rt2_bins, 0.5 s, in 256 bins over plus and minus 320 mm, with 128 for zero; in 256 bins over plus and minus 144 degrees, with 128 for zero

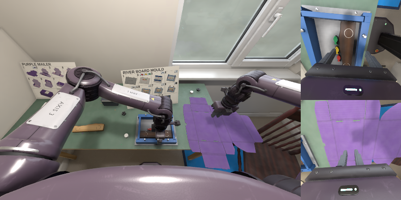R 438 -409 133, 0 0 -100, -1 -100 0, 22. L 343 -53 71, 1 0 -100, -100 1 -1, 94. Base. Head 0 52. Camera 131 -3 689, 61 0 -79, 0 -100 0

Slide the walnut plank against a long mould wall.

0 128 128 128 128 128 128 204 127 128 116 128 128 128 36 128 128 128 128 128
